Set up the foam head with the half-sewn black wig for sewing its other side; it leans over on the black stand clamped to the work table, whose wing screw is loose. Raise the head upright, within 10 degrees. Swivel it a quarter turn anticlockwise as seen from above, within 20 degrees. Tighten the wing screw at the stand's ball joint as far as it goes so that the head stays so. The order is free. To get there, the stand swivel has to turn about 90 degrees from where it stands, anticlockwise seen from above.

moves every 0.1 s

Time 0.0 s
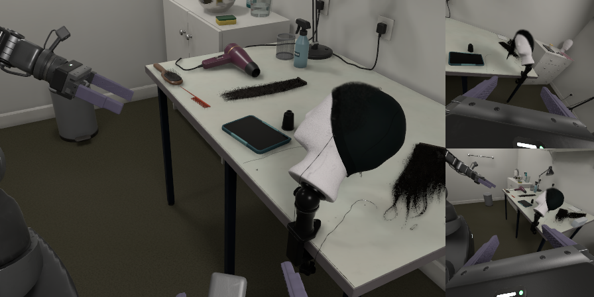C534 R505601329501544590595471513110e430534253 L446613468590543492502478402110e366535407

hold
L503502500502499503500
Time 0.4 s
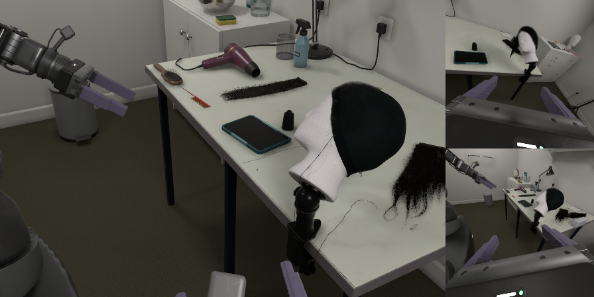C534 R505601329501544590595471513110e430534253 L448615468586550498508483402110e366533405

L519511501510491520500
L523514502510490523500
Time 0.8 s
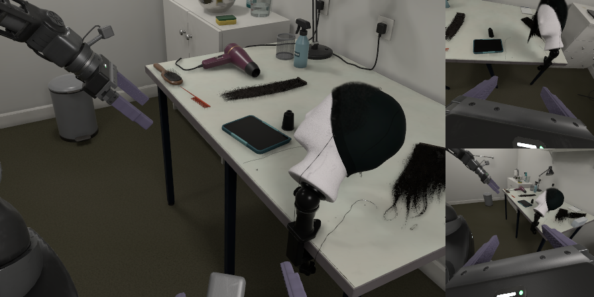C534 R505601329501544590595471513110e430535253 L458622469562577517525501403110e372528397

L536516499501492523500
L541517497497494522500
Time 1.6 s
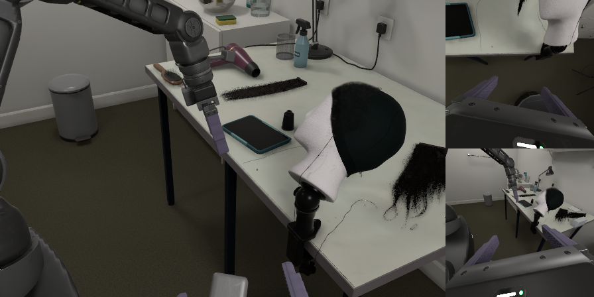C534 R505601329501544590595471513110e430535253 L501639465529595487515482403110e416538427

L552516491481512484500
L550513490480510479500
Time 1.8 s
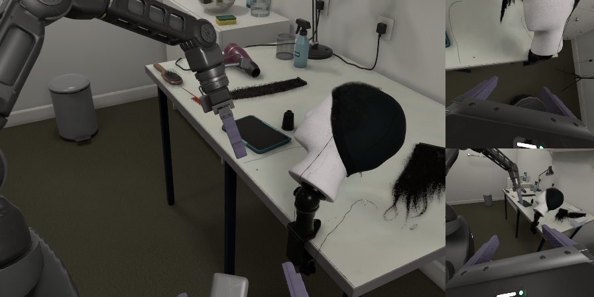C534 R505601329501544590595471513110e430535253 L512642463538587470504466406110e422548435

L544509491481506477500
L539506492481502476500
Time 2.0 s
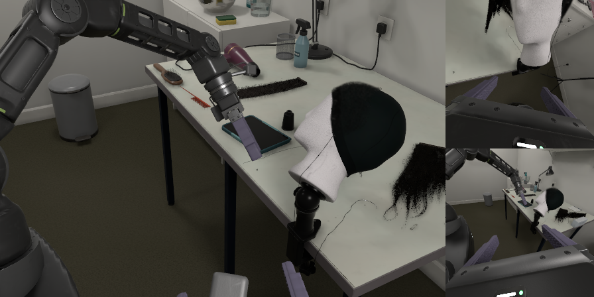C534 R505601329501544590595471513110e430535253 L522644461550575457493453412110e425558442

L534503493481498476500
L530501494480494476500e490546524
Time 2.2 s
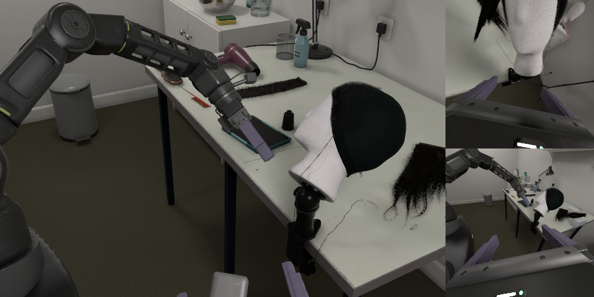C534 R505601329501544590595471513110e430535253 L529645459563558448486443419110e425568448

L526498495480490477500e485543521
L521497497481487479500e483539517
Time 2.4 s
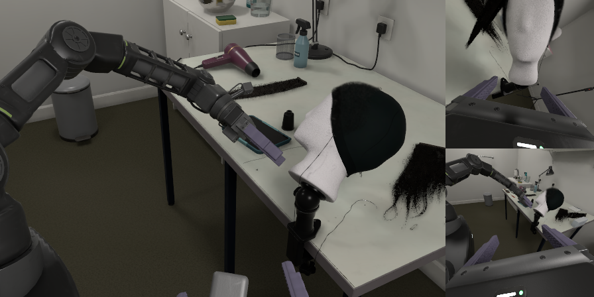C534 R505601329501544590595471513110e430534253 L535645459575538446481434427110e423578452

L515496498484487484500e482530512
L510496499487488488500
